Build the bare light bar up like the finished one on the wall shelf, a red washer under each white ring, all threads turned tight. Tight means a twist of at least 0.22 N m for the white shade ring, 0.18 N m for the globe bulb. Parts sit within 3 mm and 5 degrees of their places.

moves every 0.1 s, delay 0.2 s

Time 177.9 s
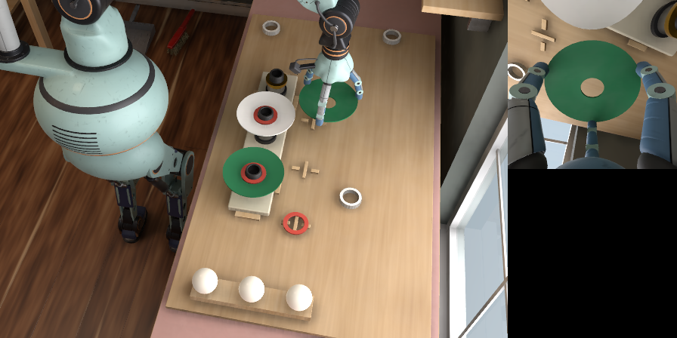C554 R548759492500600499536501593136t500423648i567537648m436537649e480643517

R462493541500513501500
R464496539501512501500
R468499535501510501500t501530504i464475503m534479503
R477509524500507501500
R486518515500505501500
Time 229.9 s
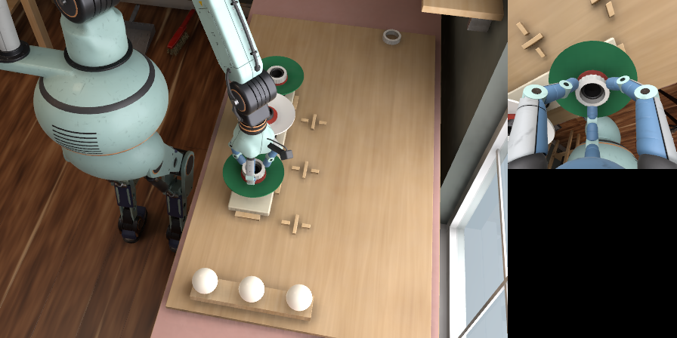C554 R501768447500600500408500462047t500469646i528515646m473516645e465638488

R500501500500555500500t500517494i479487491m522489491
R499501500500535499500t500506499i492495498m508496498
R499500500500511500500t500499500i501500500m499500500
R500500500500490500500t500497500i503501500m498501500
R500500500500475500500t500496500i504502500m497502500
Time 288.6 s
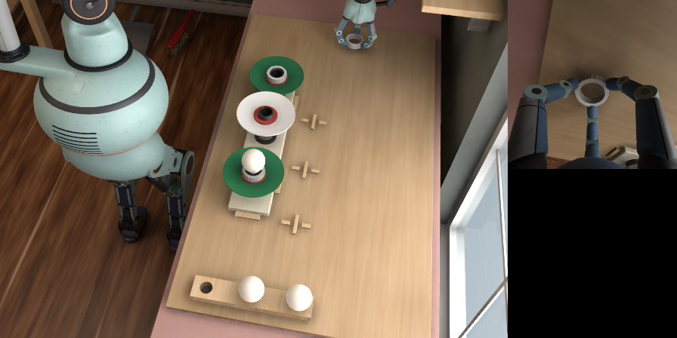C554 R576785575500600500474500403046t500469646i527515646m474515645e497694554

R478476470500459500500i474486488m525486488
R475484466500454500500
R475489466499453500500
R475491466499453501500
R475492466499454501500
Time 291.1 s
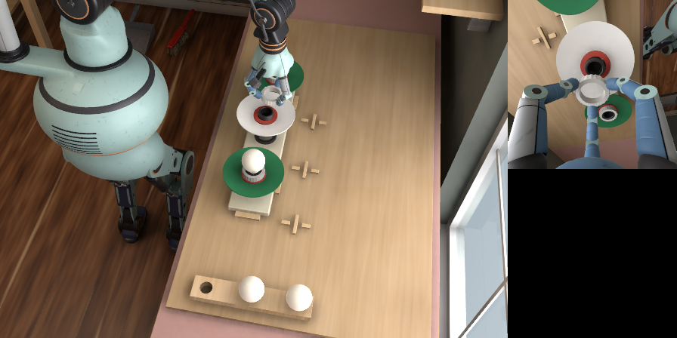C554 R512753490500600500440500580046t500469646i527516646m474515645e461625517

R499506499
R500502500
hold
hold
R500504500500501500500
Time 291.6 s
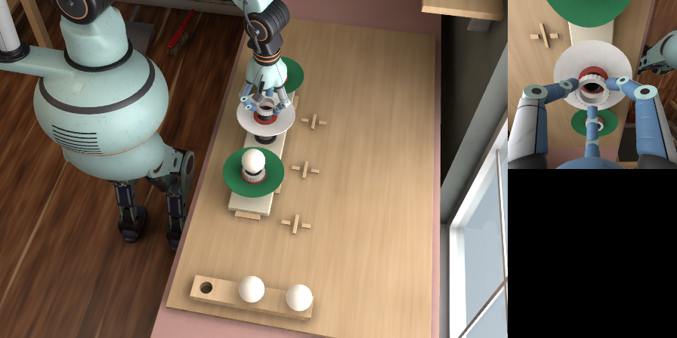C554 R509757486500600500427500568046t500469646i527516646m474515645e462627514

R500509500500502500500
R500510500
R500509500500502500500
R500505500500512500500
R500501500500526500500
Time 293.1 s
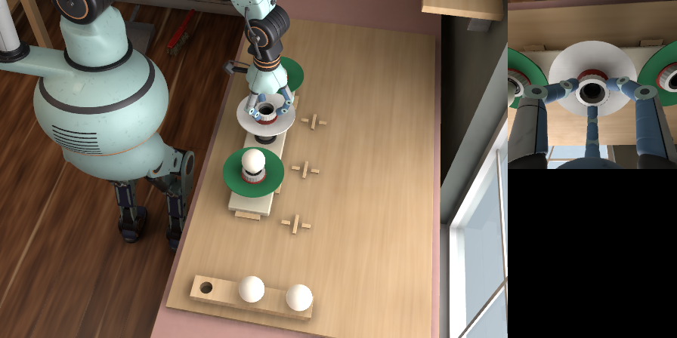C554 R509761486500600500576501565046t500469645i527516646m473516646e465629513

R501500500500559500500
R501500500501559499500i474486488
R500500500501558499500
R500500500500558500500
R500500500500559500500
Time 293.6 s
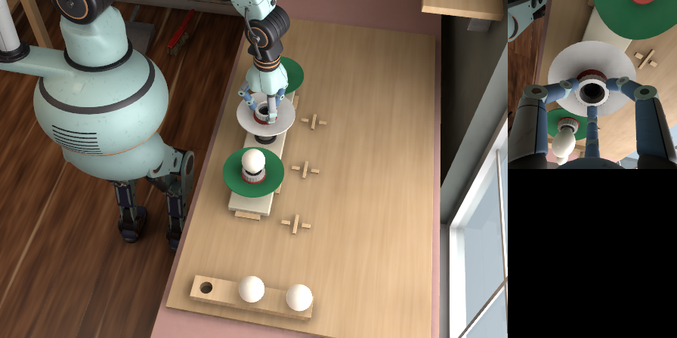C554 R509762486500600500596500473046t500469645i526516646m473515646e465629513

R500500500500559499500
R500500500500559499500t500518493i475487488m524486488
R500500500500557500500
R500500500500558500500
R500500500500558500500
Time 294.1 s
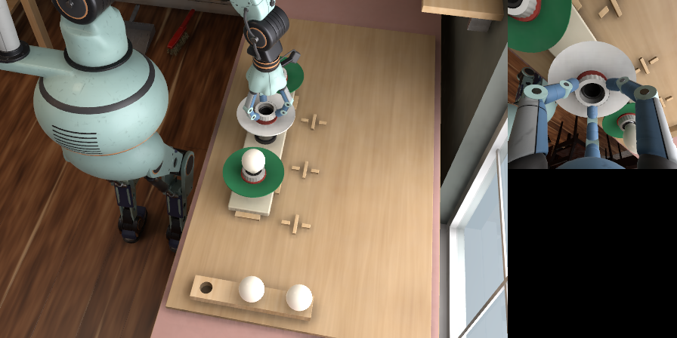C554 R509762486500600500509500400046t500469645i526516646m473516646e465629513

R500500500500558500500
R500500500500559500500
R500500500500558500500
R500500500500558500500
R500500500500558500500
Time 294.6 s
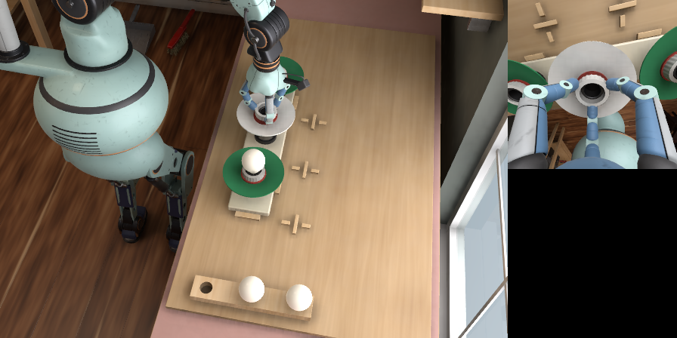C554 R509762486500600500416500446046t500469645i527516646m473516646e465629513

R500500500500554500500t500514495i481490492m519489492
R500500500500535500500t500505499i493496498m507496498
Rt500499500i501500500m499500500
R500500500500491501500t500497500i502502500m497501500
R500500500500475501500t500495500i504503500m496502500
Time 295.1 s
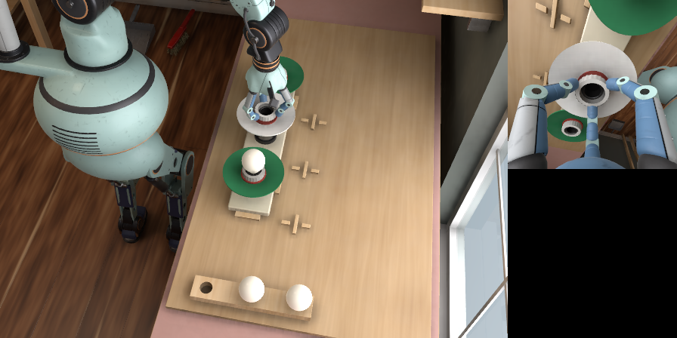C554 R509762486500600500407500537047t500469646i527516646m473516646e465629513

R500500500500459500500
R500499500500447500500t500498500
R500499500500442500500t500499500i502501500m498501500
R501499500500441500500t500499500i502500500m498501500
R500500500500442500500t500498500
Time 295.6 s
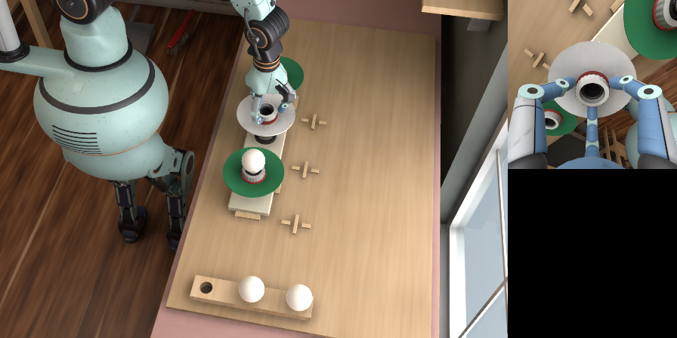C554 R509762486500600500401500483057t500463646i531519646m468518646e465629513

R500500500500442500500
R500500500500441500500i501500500
R500500500500442500500t500499500
R500500500500442500500t500500501
R500500500500442500500
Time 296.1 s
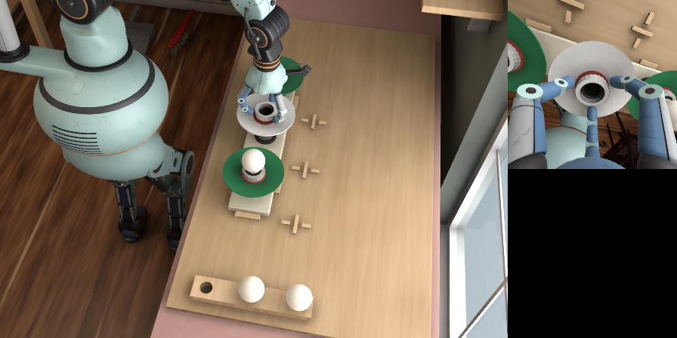C554 R509762486500600500471500404061t500461646i533519646m467519646e465629513

R500500500500442500500
R500500500500441500500
R500500500500442500500
R500500500500441500500
R500500500499442500500
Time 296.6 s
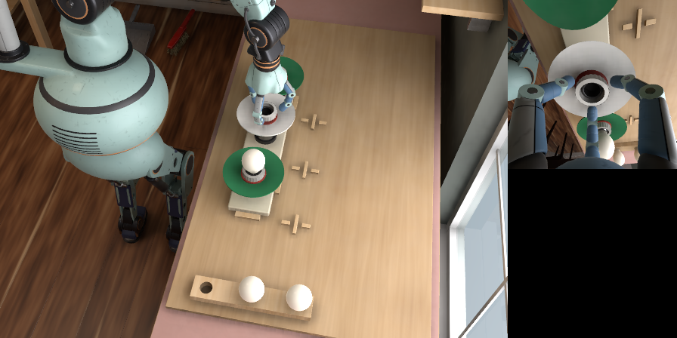C554 R509762486500600500571500430061t500461647i533519646m467519646e465629513

R500500500499442500500
R500500500500441500500
R500500500500442501500
R500500500499442500500
R500500500500441500500
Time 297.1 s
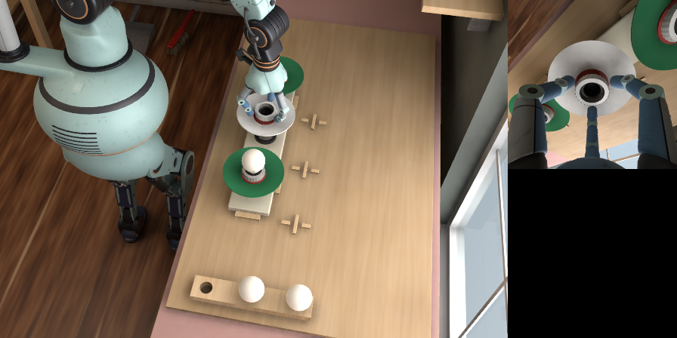C554 R509761486500600500595500532061t500461647i533519646m467519646e465629513

R500500500500441500500
R500500500500442500500
R500500500499442500500
R500500500499442500500
R500500501500442500500
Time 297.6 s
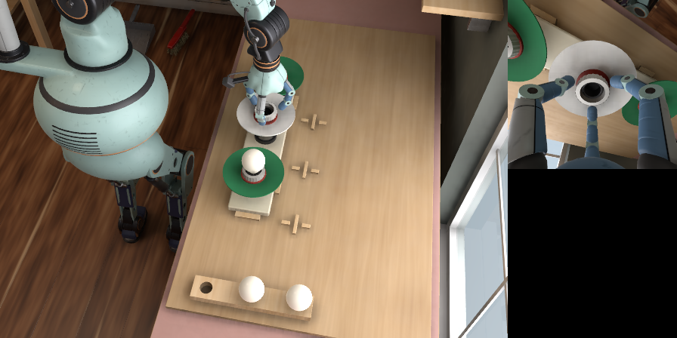C554 R509762486500600500526500597061t500461647i533519646m467519646e465629513

R500500500500445500500
R500500500500466500500
R500500500500488500500
hold
hold
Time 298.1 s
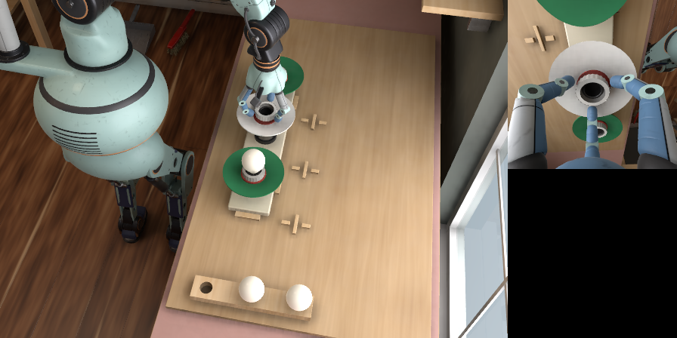C554 R509762486500600500429500570061t500461647i533519646m467519646e465629513

R500500500500501500500t500505500i496498500m504498500
R500500500500504500500
R500500500500514500500t500505500
R500500500500526500500t500505500i496498500m504498500
R500500500500541500500
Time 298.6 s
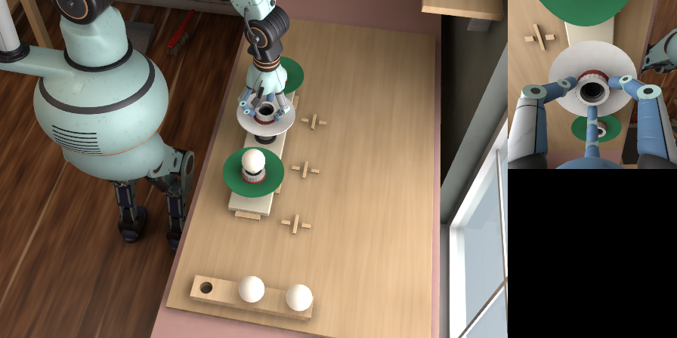C554 R509762486500600500429500571055t500465647i531518646m469518646e465629513

R500500500500552500500t500501499i499500500m500500501
R500501500500557500500t500511496i487493496m512493496
R500501500500558500500t500520492i476486489m523486489
R500500501500558500500t500523491i472484486m527484486
R500500501501558500500t500521492i475486488m524486488
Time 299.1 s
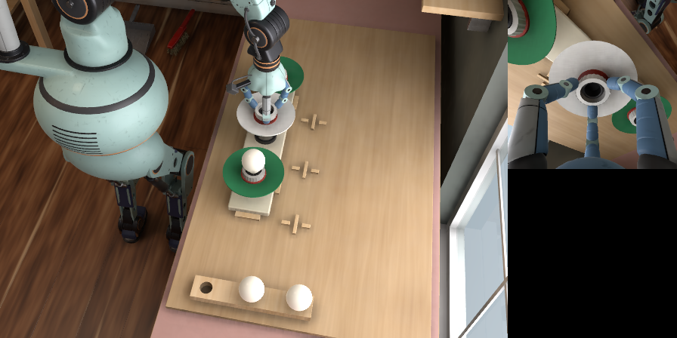C554 R509762486500600500512500599047t500469646i528516646m473516646e465629513

R500500500501558500500t500520493i477487490m522488490
R500500500500559500500t500518493i478488490m521489490
R500500501500559500500i479488491m520489491
R500500501500557499500t500517494i480489492m519489492
R500500500500558499500t500516494i481489492
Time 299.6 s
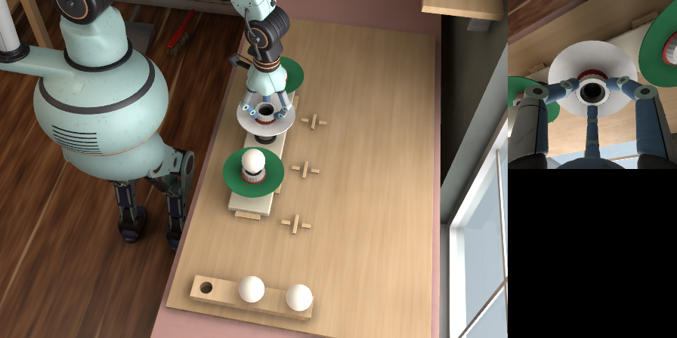C554 R509762486500600500594501535046t500469646i527516646m473515646e465629513

R501500500500559500500m519490492
R501500500501558500500m518490492
R501500500500558499500
R501500500500558499500i482489492
R501500500500559500500
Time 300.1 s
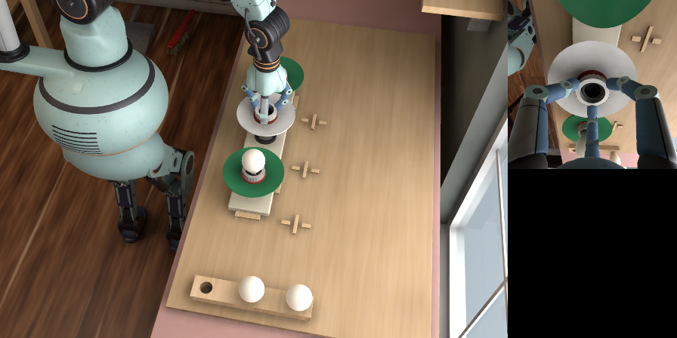C554 R509762486500600500575500434046t500469646i527516646m473515646e465629513

R501500500500559500500
R501500500500559499500
R500500500500558499500
R500500500500557500500
R501500500500558500500i481488491m519489492
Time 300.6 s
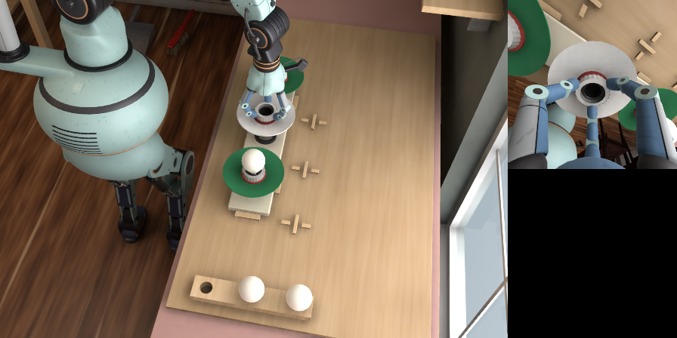C554 R509762487500600500475500403046t500469646i527516646m473516646e465629513

R500500500500558500500
R500500499500559500500
R500500500500559500500
R500500500500558500500
R500500500500554500500t500512496i485491494m515492494
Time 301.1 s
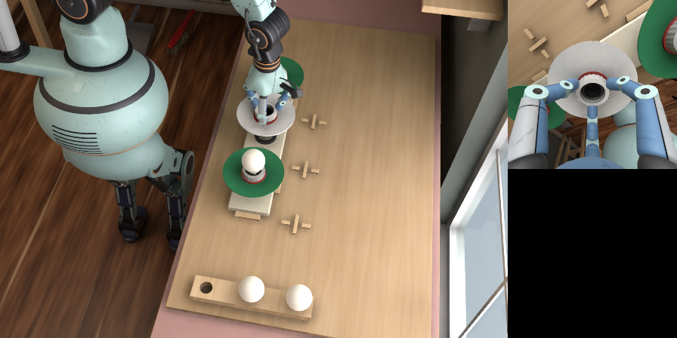C554 R509762486500600500405500468046t500469646i527516646m473516646e466629513

R500500500500534500500t500504499i494497499m505497499
Rt500499500i501501500m499500500
R500500500500491500500t500497500i502501500m497501500
R500500500500475500500t500495500i504502500m496502500
R500500500500459500500t500494500i505503500m495503500
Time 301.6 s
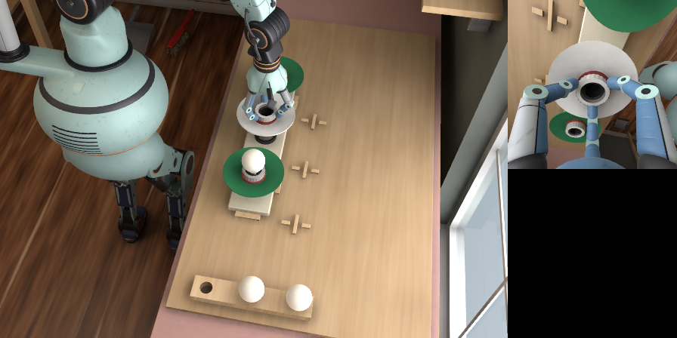C554 R509762486500600500408500538050t500468646i529517646m472516646e465629513

R500500500499447500500i504502500
R500500500499443500500i502501500
R500500500500443500500
R500500500500441500500
R500500500500442500500
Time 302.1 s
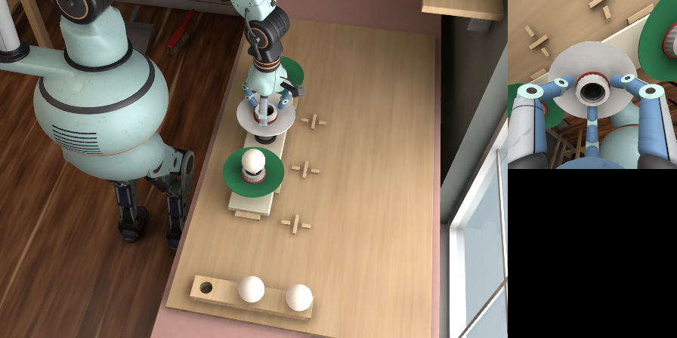C554 R509762486500600499407500464061t500461646i534519646m467519646e465629513

R500500500500442500500
R500500500500441500500
R500500500500442500500
R500500500500441500500
R500500500500442501500
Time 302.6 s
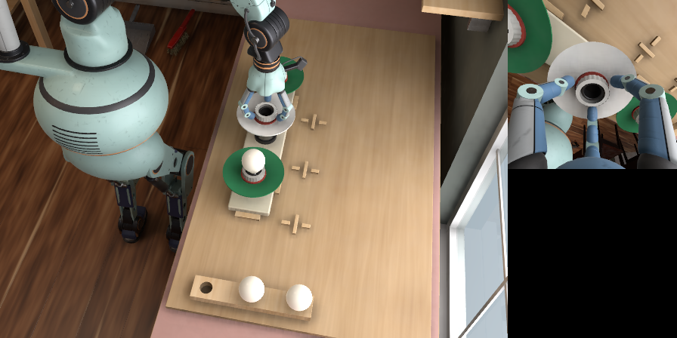C554 R509762487500600500490500401061t500461646i534519646m466519646e465629513

R500500500499442501500
R500500500500442500500
R500500500500442500500
R500500499500442500500
R500500500500442500500
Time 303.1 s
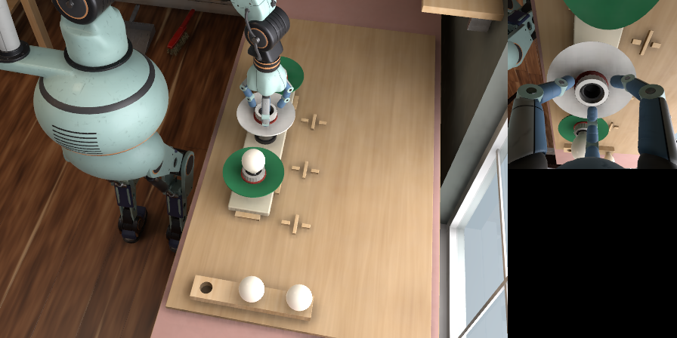C554 R509762486500600500590500456061t500461646i534519646m466519646e465629513

R500500500500442500500
R500500500500442500500
R500500500499442500500
R500500500499442500500
R500500500500441500500
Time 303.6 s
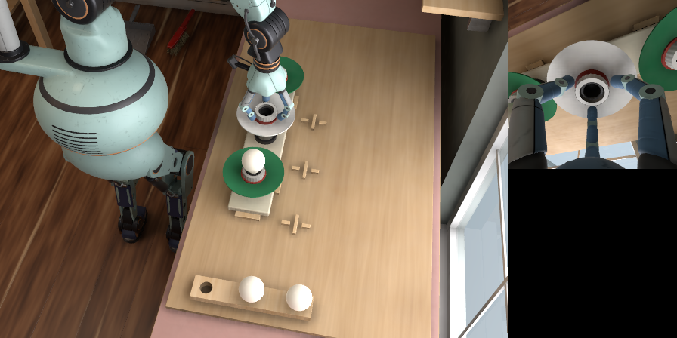C554 R509762486500600500581500559061t500461646i534519646m466519646e465629513

R500500500500442500500
R500500500499442500500
R500500500499442500500
R500500500500441501500
R500500500500445501500
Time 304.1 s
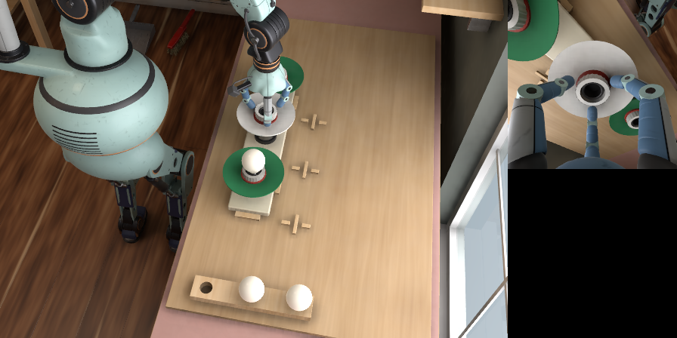C554 R509762486500600500484500599061t500461646i534519646m466519646e465629513

R500500500500466500500
R500500500500488499500
R500500500500498500500
hold
hold
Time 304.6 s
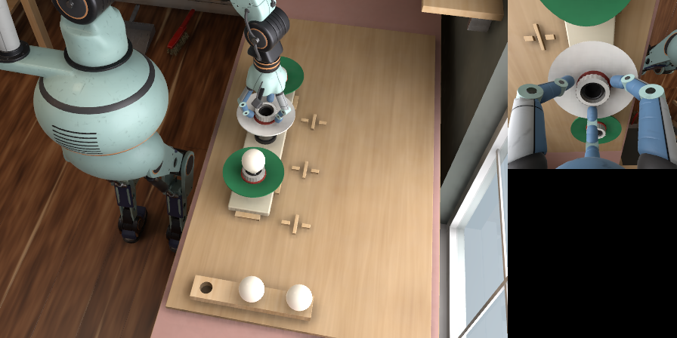C554 R509762486500600500429500570061t500461646i534519646m466519646e465629513

R500500500500501500500t500504500i496498500m504498500
R500500500500504500500
R500500500500514500500t500504500i496498500
R500500500500527500500t500504500i496498500m504498500
R500500500500541500500t500504500i496498500
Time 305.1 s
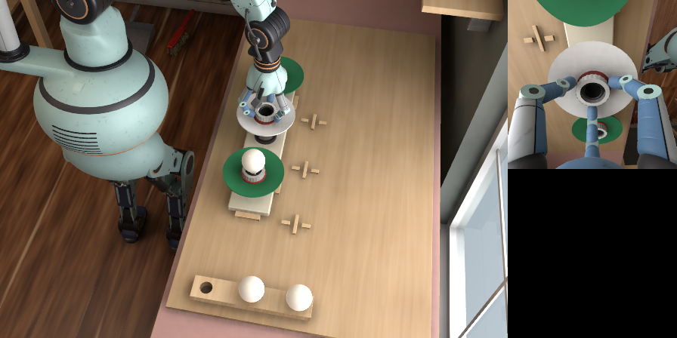C554 R509762486500600500432500573055t500465646i531518646m469518646e466629513

R500500500500551500500t500504500i500501500m503498500
R500500500500556499500t500510497i486493495m513492495
R500500501500559500500t500521492i473485487m526484488
R500500501500559500500t500526488i466481481m532481482
R500500500500559500500t500524489i470483484m529483484
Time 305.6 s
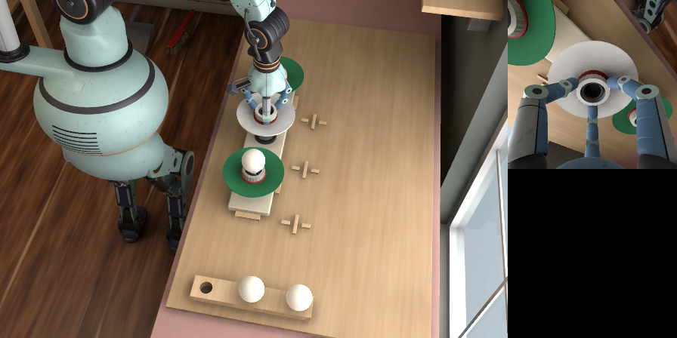C554 R509762486500600500512500599048t500468646i529516646m472516646e465629513

R500500500500558500500t500522491i472485486m527485486
R500500500500558500500t500520492i474486488m525486488
R500500500500557499500t500519492i475486488
R500500500500557499500t500519493i476486489m524487489
R500500500501558500500
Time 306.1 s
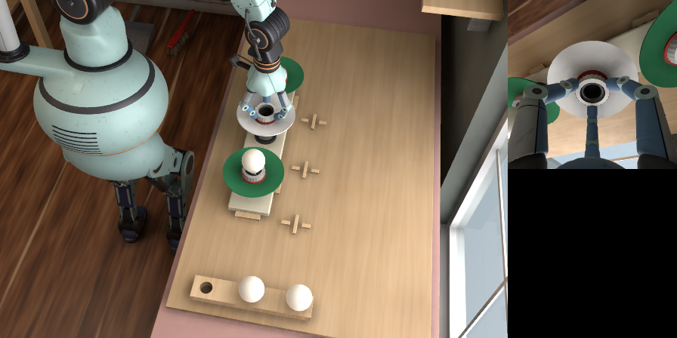C554 R509763486500600500594501535047t500469646i527516646m473515646e466630513

R501500500501559500500i476487489
R501500500500559500500t500518493m523487489
R500500501500559500500i477487489
R500500500500558499500
R500500500500557499500
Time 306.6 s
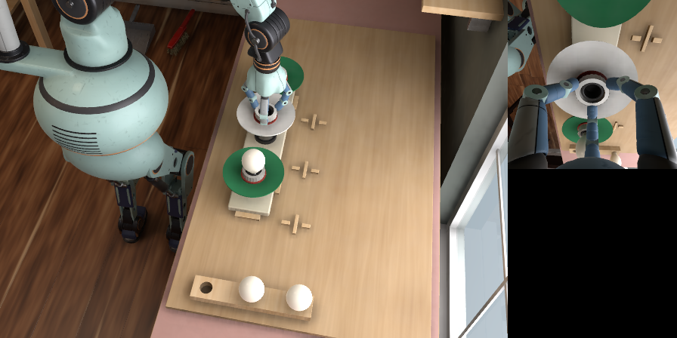C554 R509763486499600500574500432047t500469646i527516646m473515646e466630513

R501500500500557500500
R501500500500557500500
R500500500500558500500
R500500500500559499500
R500500500500558499500
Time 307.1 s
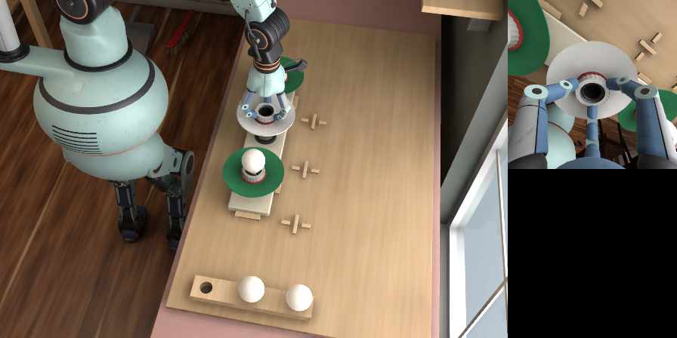C554 R509763486500600500475500403047t500469646i527516646m473516646e466630513

R500500500500558500500
R501500500500557500500
R500500500500557500500
R500500500500559500500
R500500500500555500500t500514495i482490493m518490493
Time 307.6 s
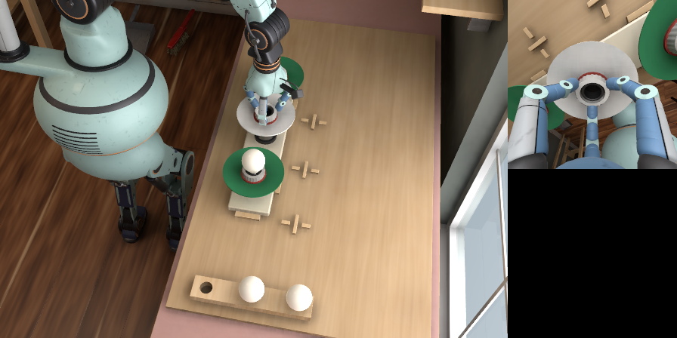C554 R509763486500600500403500477047t500469646i528516646m473516646e466630513

R500500500500535500500t500505498i494496498m506497498
Rt500499500i501501500m499501500
R500500500500491500500t500497500i502502500m497502500
R500500500500474500500t500495500i504503500m496502500
R500500500500460500500t500494500i505502500m495503500
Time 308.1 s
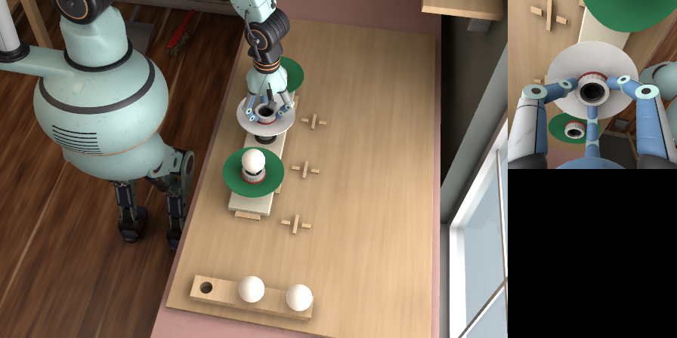C554 R509763486500600500407500538050t500467646i529517646m471517646e466630513

R500500500500449500500t500496500i504502500
R500500500500445500500
R500500500500443500500
R500500500500444500500t500500501
R500500500500444500500
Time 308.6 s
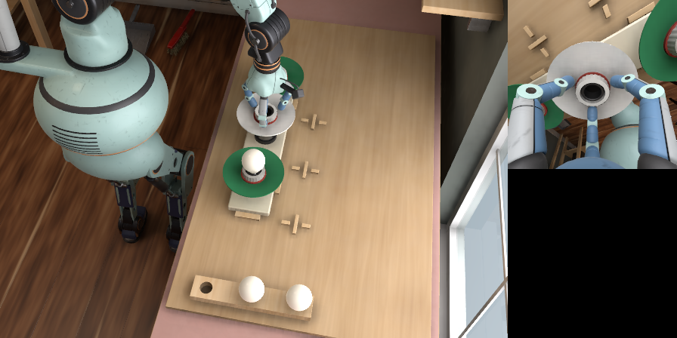C554 R509763486499600500411500455062t500461646i534519646m466519646e466630513

R500500500500444500500
R500500500500444500500
R500500500500444500500
R500500500500444500500
R500500500500444500500
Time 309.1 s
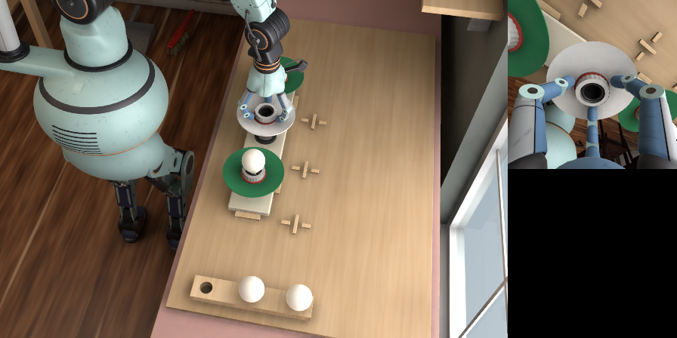C554 R509763486500600500485500401062t500461647i534519646m466520646e466630513

R500500500500444500500
R500500500500443500500
R500500500500444500500
R500500500500444500500
R500500500500448500500
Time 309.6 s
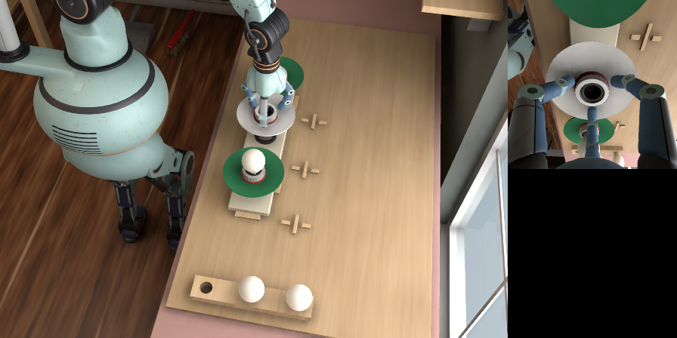C554 R509763486500600500585500448062t500461647i534519646m466520646e466630513

R500500500500466500500
hold
hold
hold
Rt500506500i491495501m508495501
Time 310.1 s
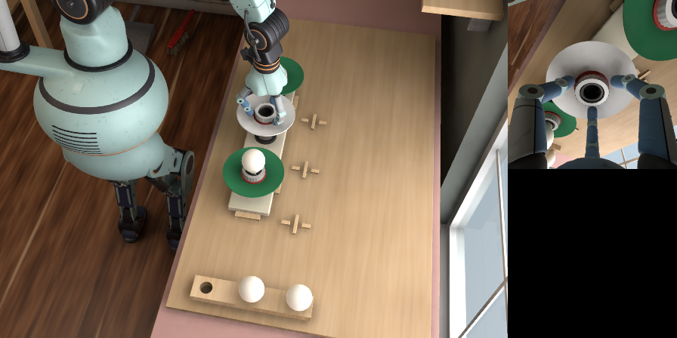C554 R509763486500600500600500506062t500461647i534519646m466520646e466630513

R500500500500504500500
R500500500500514500500t500506499i496498500m504498500
R500500500500526500500t500502499i498499499m502499499
R500500500500536500500t500512496i485492494m515491494
R500500500500541500500t500522492i472485487m527483487
R500500500500544500500t500528488i466481480m534479480
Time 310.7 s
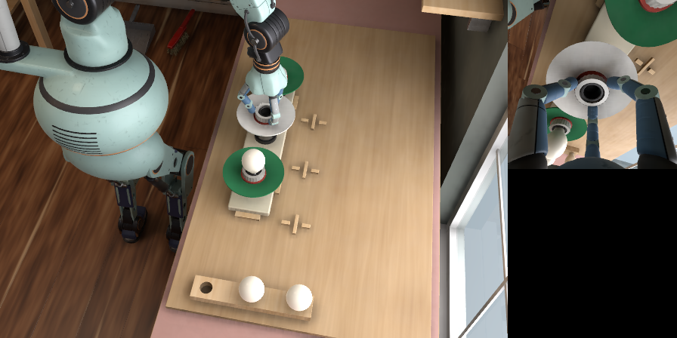C554 R509763486500600500598500478051t500466647i529516647m471517647e466630513

R500500500500545500500t500526489i467482482m532480482
R500500500500546500500t500524490i469484483m530481483
R500499500500543500500t500523491i471485485m528482485
R500499500500534500500t500522492i472486486m527482486
R500500500500525500500t500521492m526483486
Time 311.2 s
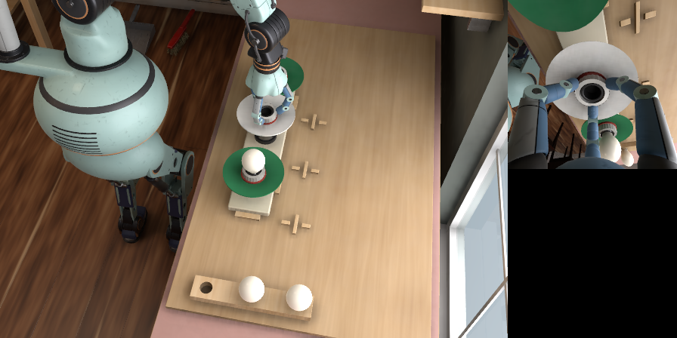C554 R509763486500600500549500413047t500469646i527515646m473517646e466630513

R500499500500521500500i473486487m525483487
R500499500500520500500t500520492i473487487
R500499500500520499500
R500499500500520499500
R500499500500520500500
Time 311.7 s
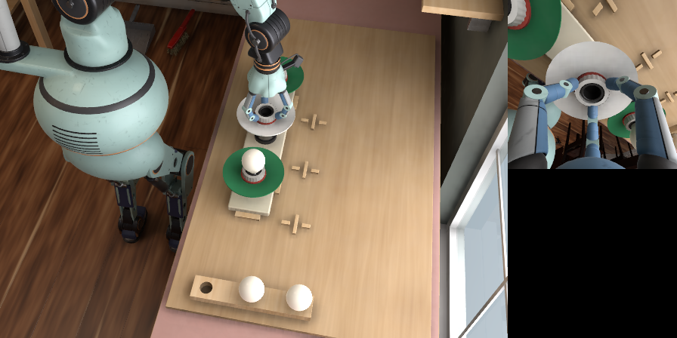C554 R509763486500600500505500400047t500468646i527515646m473516646e466630513

R500499500500520500500
R500499500500520500500
R500499500500520500500
R500499501500520500500
R500499501500520500500
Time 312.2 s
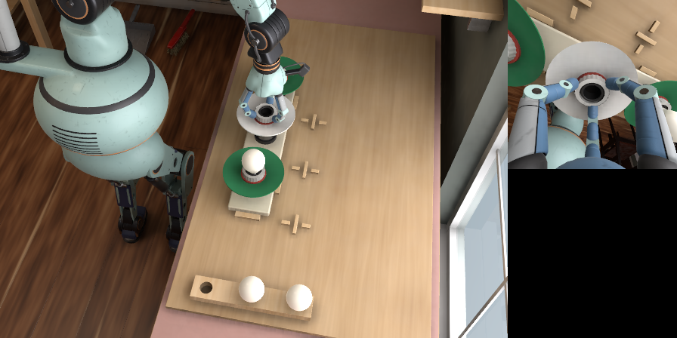C554 R509763486500600500468500405047t500468646i527515646m473517646e466630513

R500499500500520500500
R500499500500519500500i472489487m523481487
R500499500500515499500
R501499500500510499500
R501499500500508500500
